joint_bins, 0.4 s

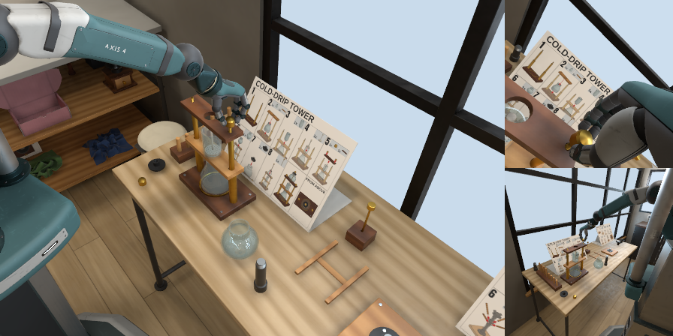R joints -71 28 94 21 0, 249 596 335, 0 0 -100, 32 95 0, 18, tips 16 30 124, 21 63 125, 4 63 125. Torso joints 677. Base. Camera 780 -75 993, -41 59 -70, 82 57 0

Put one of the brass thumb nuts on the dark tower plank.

128 133 130 121 128 10 128 128 128 128 128 128 129 127 127 128 128 128 128
